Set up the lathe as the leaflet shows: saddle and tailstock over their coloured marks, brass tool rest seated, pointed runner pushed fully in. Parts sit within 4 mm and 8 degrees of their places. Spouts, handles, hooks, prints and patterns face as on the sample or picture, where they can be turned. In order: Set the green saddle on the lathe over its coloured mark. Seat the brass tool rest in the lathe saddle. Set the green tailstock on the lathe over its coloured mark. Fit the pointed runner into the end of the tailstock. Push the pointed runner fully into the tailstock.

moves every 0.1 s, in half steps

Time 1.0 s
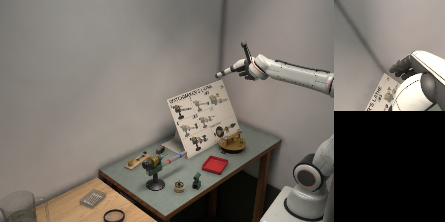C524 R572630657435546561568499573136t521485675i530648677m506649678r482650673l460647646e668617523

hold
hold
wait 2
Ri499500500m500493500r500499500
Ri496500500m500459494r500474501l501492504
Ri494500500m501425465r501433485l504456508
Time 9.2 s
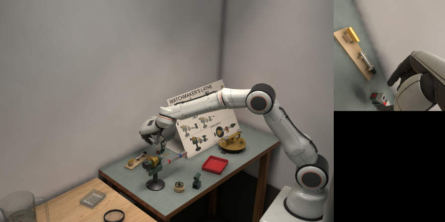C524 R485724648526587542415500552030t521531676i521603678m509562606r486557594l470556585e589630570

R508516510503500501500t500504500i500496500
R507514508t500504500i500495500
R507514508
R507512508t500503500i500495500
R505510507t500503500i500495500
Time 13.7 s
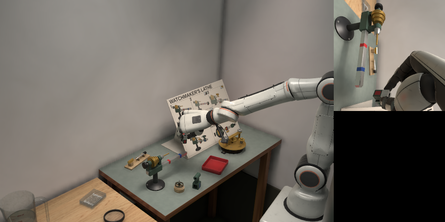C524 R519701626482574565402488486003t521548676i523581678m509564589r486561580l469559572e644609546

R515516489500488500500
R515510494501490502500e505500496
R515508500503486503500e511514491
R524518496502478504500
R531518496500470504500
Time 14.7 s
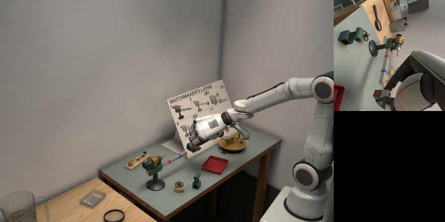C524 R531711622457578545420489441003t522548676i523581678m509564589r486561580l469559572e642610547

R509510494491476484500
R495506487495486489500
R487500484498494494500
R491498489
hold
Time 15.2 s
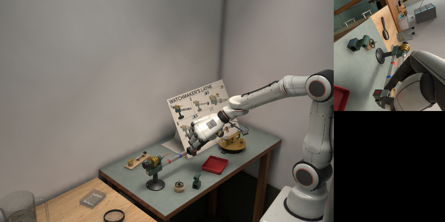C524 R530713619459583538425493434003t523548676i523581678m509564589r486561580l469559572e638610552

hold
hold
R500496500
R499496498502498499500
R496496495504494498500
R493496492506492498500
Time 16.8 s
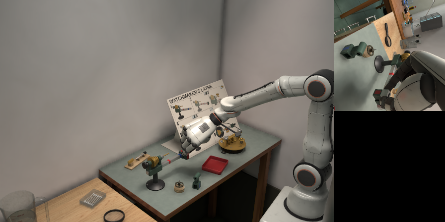C524 R521712610457582538431498427003t523548676i523581678m509564589r486561580l469559572e636610552

R467498466
R467498468
R467498468
R469498467
R469498467
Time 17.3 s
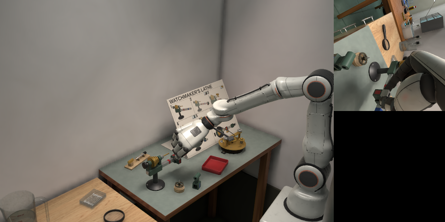C524 R510712600457582538431498427003t523548676i523581678m509564589r486561580l469559572e634610552

R470498469
R473496472499498503500
R482496482
R493498492
hold
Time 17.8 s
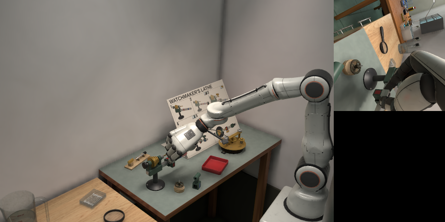C524 R504712594456582538432497427003t523548676i523581678m509564589r486561580l469559572e632610553

hold
hold
hold
hold
R500498500
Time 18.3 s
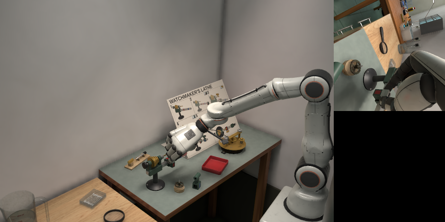C524 R504712594456581537432497427003t523548676i523581678m509564589r486561580l469559572e632610553

hold
hold
R503498501t502531488i505469486
R503498503500500500500t501514496i502486495
Rt500499500i499500500
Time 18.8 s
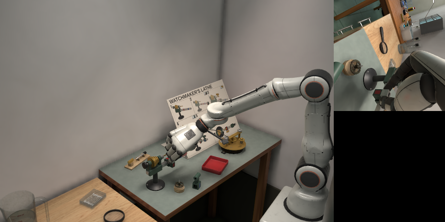C524 R504712594456582537432497427003t523548676i524581678m509564589r486561580l469559572e632610553

R503496501i499501500
R509484494t500498500i500501500
R518468486t500498500i500501500
R530448477t500496499i499504499m500500501r500500501l500500501
R536434472t499491500i498511499m500501505r500500504l500499502
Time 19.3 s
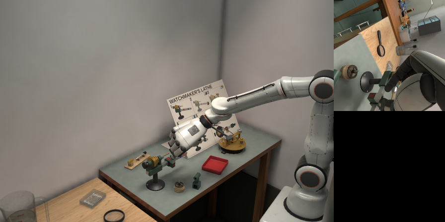C524 R507705591456581538432496427009t523544676i523584678m509564590r486561580l469559572e639610549

R537426470t499487501i499516500m500500507r500497508l501497507
R532426472499500498500t499485501i499517501m500498511r500498505l501498504
R499436492498496496500t500484500i500517500r500497507l501498507
R461446516498492494500t500488500i500513500m500500503r500498506l501499506
R431478537497490493500m500500504r500498505l501499505
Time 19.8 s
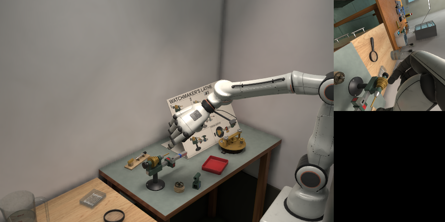C524 R507686588456582535435497424045t522521677i522612678m509562602r486557592l470555583e646610546

R415506550498490494500r500500503
R409518557498492494500l500500501
R409520557498492496500
R414522554499492498500
R419526550500492500500
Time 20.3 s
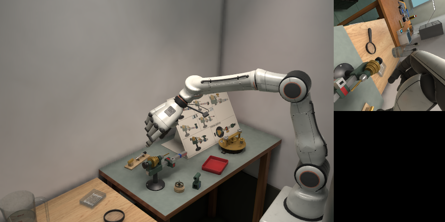C524 R485691601458586531440500420047t522519677i522613678m509562605r486557594l470555584e617614562

R426534545500494500500
R438542538500496500500
R449548534501496502500
R459548527
R466550523
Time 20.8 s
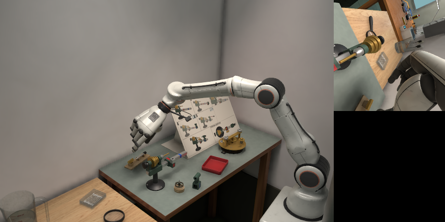C524 R467705612458586528444500417047t522519677i522613678m509562605r486557594l470555584e598625573

R472550520501500502500
R473554519
R475552519
R482542514
R489530509
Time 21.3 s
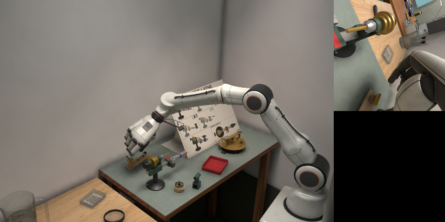C524 R460719616459586528444500417047t522519677i522613678m509562605r486557594l470555584e589634578

R493514505
hold
hold
hold
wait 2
R504496500
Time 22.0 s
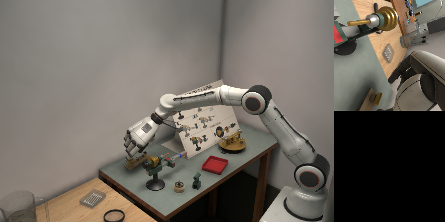C524 R459720617458586529444500417047t522519677i522613678m509562605r486557594l470555584e588635579

hold
R502496499
hold
hold
hold
R499506503t500506500i500495500
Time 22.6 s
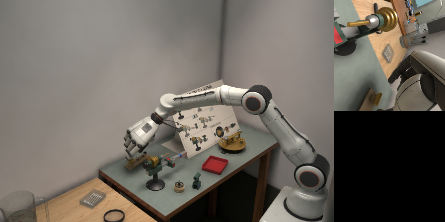C524 R459720617458586529444500417047t522519677i522613678m509562605r486557594l470555584e588635579

R496514506
R492520507t500505500i500495500
R490520508t500504500i500494500
R490520506t500504500i500494500
R491520506t500504500i500494500
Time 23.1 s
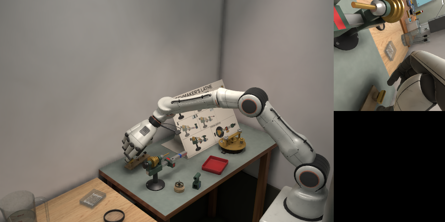C524 R457725619458586528444500417034t522527677i522604678m509562605r486557594l470555584e584639581

R493516505t500505500i500494500
R496512506t499505500i499494500
R498510505t499505500i499494500
R497508503t500505500i500494500
Rt500505500i500493500
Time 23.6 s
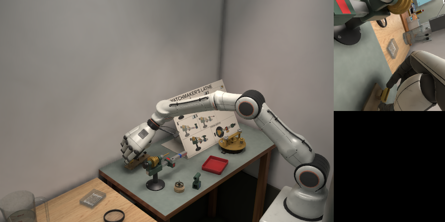C524 R455729620458586528444500417023t521535677i521595679m509562605r486557594l470555584e582642582

Rt500505500i500493500
Rt500505500i500493500
R503498501t500501499i500496499
Rt501509498i502489497m500500498r500500498l501500498
Rt501518495i503482494m500499495r500500496l501501496
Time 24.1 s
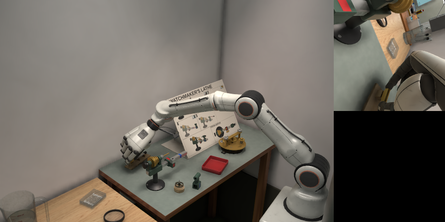C524 R455729620458586529444500417017t521537677i522589679m509562605r486557593l470555584e582642582

Rt502524493i504478492r500500496
Rm500500495r500500496l501501496
R502490499t502524494i503477493m500500495r500500496l501501497
R502482499t502523494m500500496r500501496l501501497
R502472499m500500496r500501496l500501497
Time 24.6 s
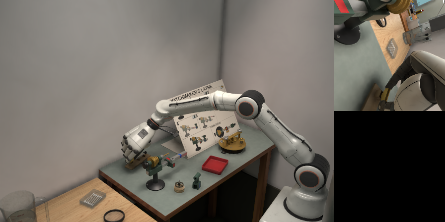C524 R454729620458586529444500417015t521539676i522589678m509562597r486557587l470557578e583642582

R503470501i504477492m500500496r499501496l500501497
R503470501m500500496r499501496l500501497
R503476501m500501496r499501497l500501497
R502486499498500501500
Rm500502498r500502498l500501499
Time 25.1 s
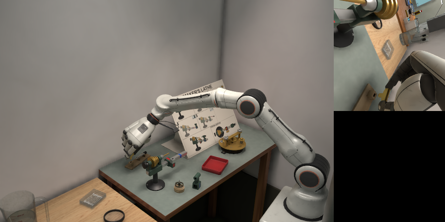C524 R455722620458586528444500417016t521539676i522588678m510563590r486559581l469559573e584640582

hold
hold
R515488494
R529476486500502500500
R546460475500506500500
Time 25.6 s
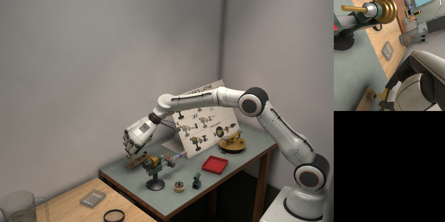C524 R457720618458586528444499417016t521539676i522588678m510564589r486560580l469560573e586637580

R560448467500508500500
R569442463500508500500
R573440462498508501500
R574440459497508499500
R576438458499508498500
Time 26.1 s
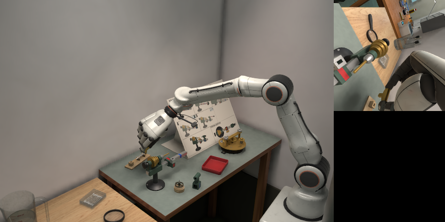C524 R476705608459586531437498422016t521539676i522588678m510564589r486560580l469560573e606619568

R574440459499508498500
R575440461498508496500
R575444461498508496500
R574452459497508499500
R565478463497506499500
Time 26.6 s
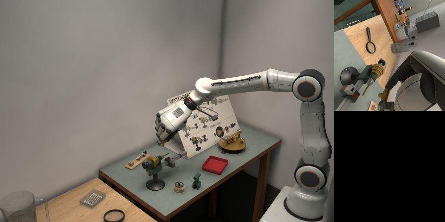C524 R494691599461586534432498427016t521539676i522588678m510564589r486560580l469560573e629611555

R553508472499506498500
R532534483
R514546492
R504542500498500496500
R503532501
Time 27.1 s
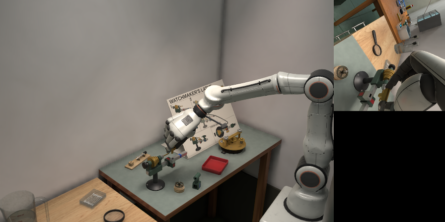C524 R504698593463586534429498429016t521539676i522588678m510564589r486560580l469560573e635610551

R503516501
R502504499
hold
hold
R504504500501500502500
R506512500502500504500
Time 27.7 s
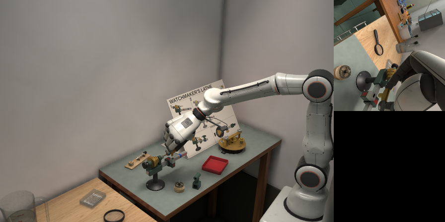C524 R504701593463586534429498429016t521539676i522588678m510564589r486560580l469560573e634610552

R506514500502500504500
R504512500502500504500
R504514500
R503514501
R500512500
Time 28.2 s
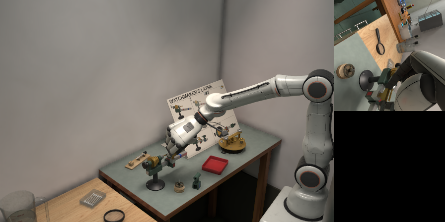C524 R505705593461585535429497429016t521539676i522588678m510564589r486560580l469560573e634610552

R502512499
R502510499
R502506499
R502502499
hold
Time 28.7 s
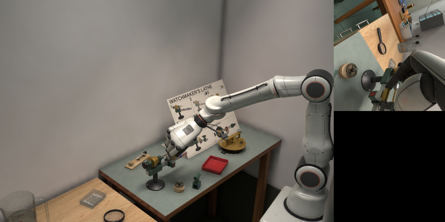C524 R504708593461585535429497429016t521539676i522588678m510564589r486560580l469560573e633610552

hold
R503498501t502512498i502488497
Rt500499500i500499500
R503498501i500501500
R504496500t500499500i500502500
R509486496t500499500
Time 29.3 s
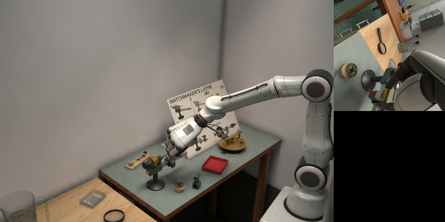C524 R505708593461585535429497429020t521536677i522591679m510564589r486560580l469560573e633610552

R515478489500498500500t500498500i499502500
R535480479502492499500t500493499i499510499m500498504r500500504l501497503
R555490471502488499500t500488500i499515499m500499505r500498505l500498504
R573500466499484498500t500485500i500517499m499499510r500496506l501497507
R577512466500480496500t500487500i500514500m499499510r500498507l500499505
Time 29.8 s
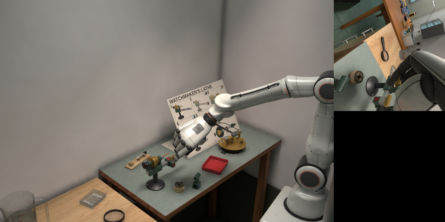C524 R514704588459585534434498425036t521526676i521604678m510563594r486559584l469557576e644610547

R579522466500478496500t500494500m499500508r500499506
R577526466500478496500t500499500i500503500m500500505r500501505l501500502
R570528471498480496500r500500503l501500502
R559528476498482496500r500500503l501500502
R535524486500488496500l500500502
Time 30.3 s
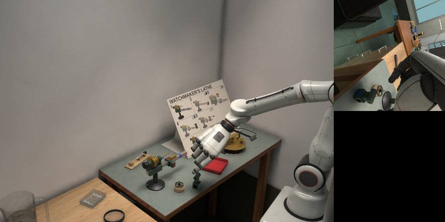C524 R535711578454585525451500413048t521518677i521614678m509562605r486557593l470556582e653611540

R517522493500494496500l500500502
Rl500499502
R503504501
hold
R501500502l501500500
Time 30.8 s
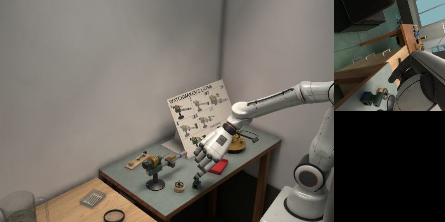C524 R537714577455586524454501411048t521518677i521614678m509562605r486557594l469555585e653611540

hold
hold
R500500500
R499502503
hold
hold
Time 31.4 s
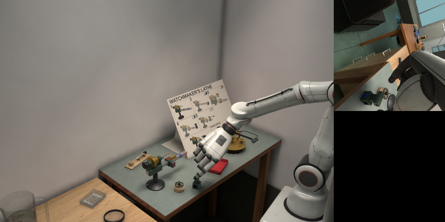C524 R537714578455586524453501411048t521518677i521614678m509562605r486557594l470555585e652610540

R502498499
hold
R498502501t500505500i500495500
R495510504
R491518506t500505500i500495500
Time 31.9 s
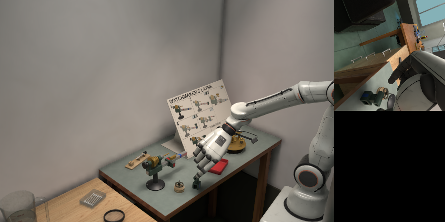C524 R536715578455586524454501411043t521522677i521610678m509562605r486557594l470555585e651610541

R490522506t500504500i500495500
R489522505t500504500i500495500
R491518504498498501500t500504500i500495500
R491518506t500505500i500495500
R491516506t500505500i500495500
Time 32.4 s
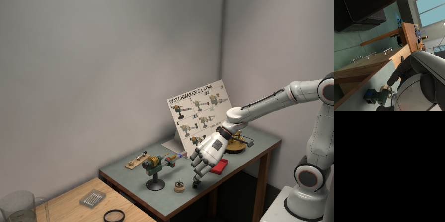C524 R533722579455586523454500411033t521528677i521603678m509562605r486557594l470555585e645610545

R495512504t500505500i500495500
R497508503t500504500i500495500
R497506503t500504500i500495500
Rt500504500i499495500
Rt500504500i499495500
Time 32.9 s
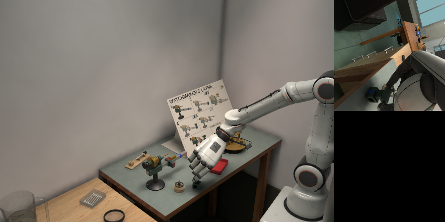C524 R532724580455586523454500411023t521535677i521596678m509562605r486557594l470555585e642610547

R502498499t500504500i500495500
Rt500504500i500494500
Rt500505500i500497500
Rt501510498i502489497m500500499r500500498l500500498
Rt502521494i504479493m500500496r500500496l500500496
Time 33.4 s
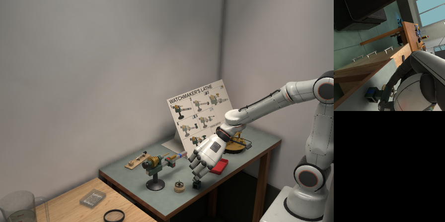C524 R532724580455586523454500411016t521539677i522591678m509562604r486557593l470555583e642610547

Rt503529490i505471489m500500495r500500496l501501496
Rm500500495r500500496l501501496
R500494500t503530491i504471490m500500496r500500496l501501496
R500488500m500500496r500500496
R503478501m500500496r500501496l500501497
